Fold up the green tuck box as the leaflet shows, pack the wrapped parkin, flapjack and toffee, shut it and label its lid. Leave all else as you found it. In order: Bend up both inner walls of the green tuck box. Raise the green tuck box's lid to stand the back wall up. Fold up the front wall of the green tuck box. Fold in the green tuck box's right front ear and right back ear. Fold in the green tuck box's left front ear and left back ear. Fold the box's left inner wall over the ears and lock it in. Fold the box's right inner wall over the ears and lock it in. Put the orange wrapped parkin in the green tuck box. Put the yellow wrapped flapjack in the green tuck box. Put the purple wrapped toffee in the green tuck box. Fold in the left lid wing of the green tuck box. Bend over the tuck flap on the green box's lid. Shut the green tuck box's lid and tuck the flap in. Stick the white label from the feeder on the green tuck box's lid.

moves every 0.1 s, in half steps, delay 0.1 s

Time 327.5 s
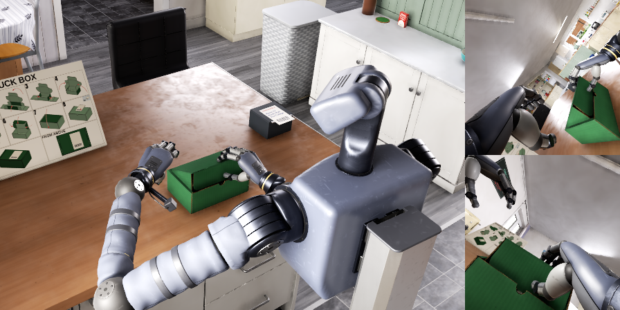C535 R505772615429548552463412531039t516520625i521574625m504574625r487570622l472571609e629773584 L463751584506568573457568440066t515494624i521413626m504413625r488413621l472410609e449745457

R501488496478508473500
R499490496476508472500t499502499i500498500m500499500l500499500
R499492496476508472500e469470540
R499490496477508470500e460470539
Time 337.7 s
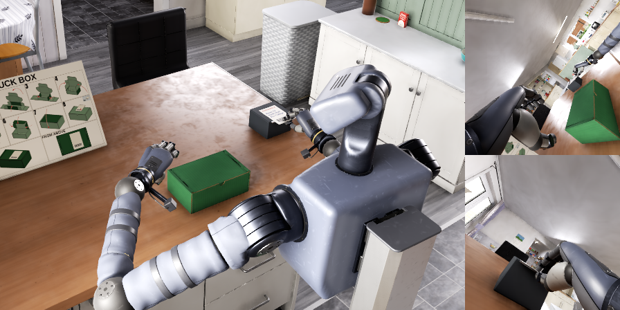C535 R561782704446544572473410534000t515539624i521551625m504552625r487550622l472549609e619771589 L463751584506568573457568440066t515494624i521413626m504413625r488413621l472410609e449745457

R503490497
R505482493
R507476492
R509470488
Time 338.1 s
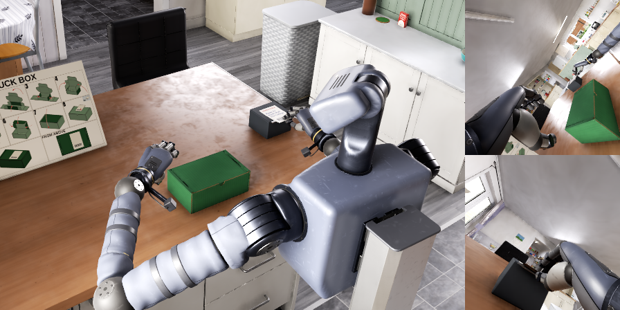C535 R562779703446544572473410535000t515540624i521551625m504552625r487548621l472549609e622772588 L463752584507568573457568440066t515494624i521413626m504413625r488413621l472410609e449746457

R509466488
R508466490
R505464491
R507458492
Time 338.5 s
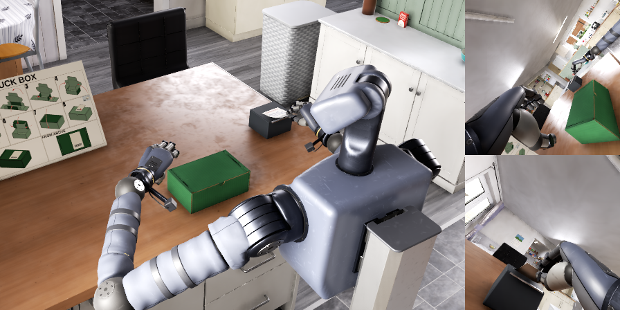C535 R563771701446544572473410535000t515540624i521551625m504552625r487547620l472549609e628771587 L463751584507568573457568440066t515494624i521413626m504413625r488413621l472410609e449745457

R509452488
R503450480 L502500501497500501500
R492456469t501510496m501495498 L504500506493500502500e486478508
R469470450 L505500515485498501500
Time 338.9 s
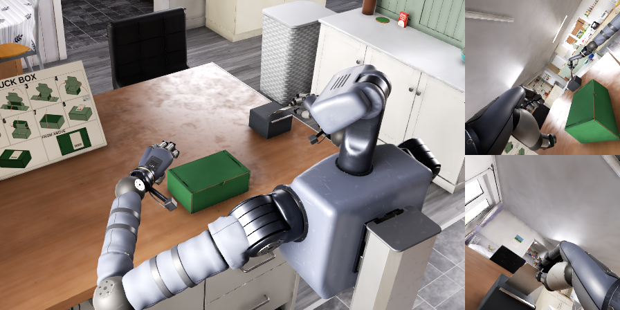C535 R564761696446544572473410535000t515540624i521551625m504552625r487547620l472549609e636769587 L464752584506570571456566439066t515494624i521413626m504413625r488413621l472410609e448744458

R447486430 L504504523477494500500
R432496418 L506506525472494500500
R429496414500502500500 L507504528470494502500
R428496412 L509504529470492502500
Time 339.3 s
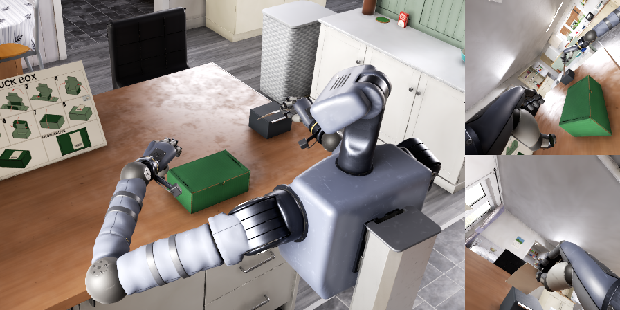C535 R551759680446544572473410535000t515540624i521551625m504551625r487547620l472549609e635775579 L465753589503583556458552426066t515494624i521413626m504413625r488413621l472410609e444738467

R430498411e472530460 L509504529470492502500
R430498413e469528461 L509506529470494502500
R430496413e459528460 L508506531470494502500
R428496412500502500500e453528455 L508506531470492502500
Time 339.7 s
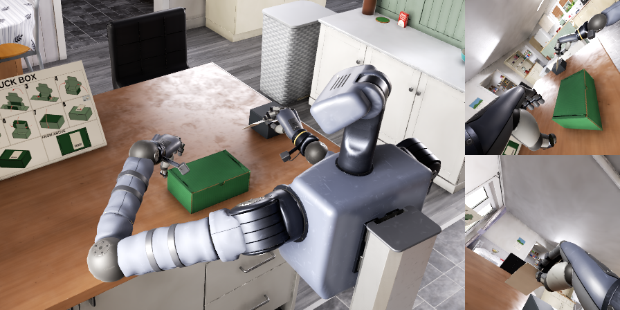C535 R535759661447544572474410535000t515540624i521551625m504551625r487547620l472549609e628782570 L467755595500593536462533414066t515494624i521413626m504413625r488413621l472410609e443736481

R428498412e448526451 L506504530470492502500
R430496413e447522453 L509506529470494502500
R430496413e459514468 L509506529470494502500
R430496413e469504486 L508506531469494504500
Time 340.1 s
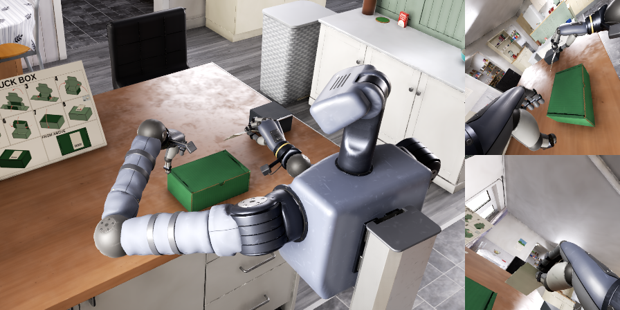C535 R520758641448544573474410536000t515540624i521551625m504551625r487547620l472549609e618786561 L468757600498599513467512407066t515494624i521413626m504413625r488413621l472410609e444733497

R430496413e473498503 L510506531469494504500
R430498413500500500500e471496515 L510508531470494502500
R430498413500502500500e465492521 L509508529471494502500
R450498439e472492519 L505504521480496501500
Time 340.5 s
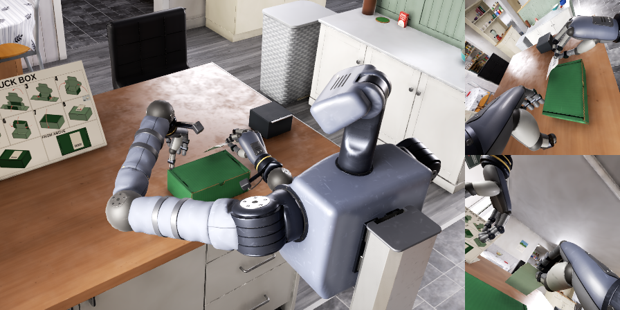C535 R505757622448544573475410536000t515540624i521551625m504551625r487547620l472549609e611786562 L470758606496599490471489405066t515494624i521413626m504413625r488413621l472410609e449728513

R479498475e488496510 L501500509491498501500
Re499500504 L500500500
hold
R502500501
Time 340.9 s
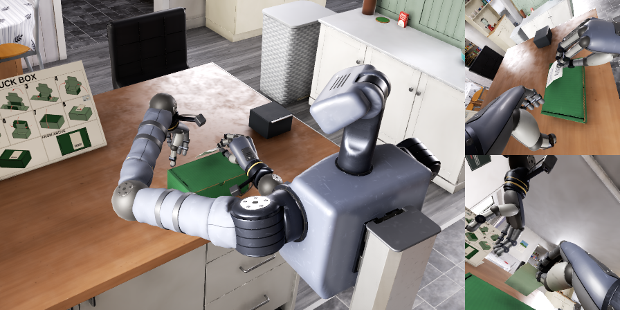C535 R502757619448544574474410536000t515540624i521551625m504551625r488547620l472549609e609785564 L470758607496599486472485405066t515494624i521413626m504413625r488413621l472410609e450727516

R499510502500502500500e502498501
R501522504500504500500e503498503
R501524504500504500500e505498508
R501524504e506498513
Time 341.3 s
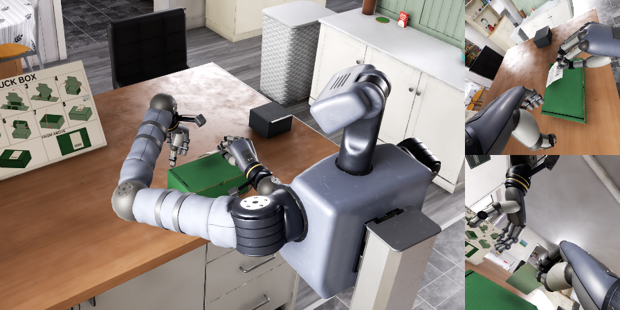C535 R502761620450544575475410536000t515540624i521551625m504551625r488547620l472549609e610785564 L470758607496599486472486405066t515494624i521413626m504413625r488413621l472410609e450727516

R499522502e505498508
R500522500e506500500
R503520497e506502494
R505518493502500501500e507502492
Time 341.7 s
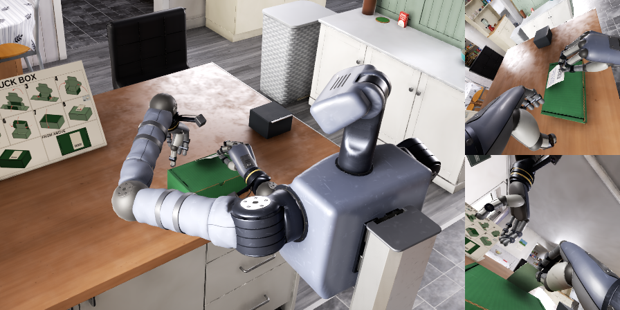C535 R503765620450544575475410536000t515540624i521551625m504551625r488547620l472549609e611785565 L470758607496599486472486405066t515494624i521413626m504413625r488413621l472410609e450727516

R505518491e509502493
R505518491502500501500 L502500501
R505516493501500503500 L506504502
R505514493501500503500 L511508506
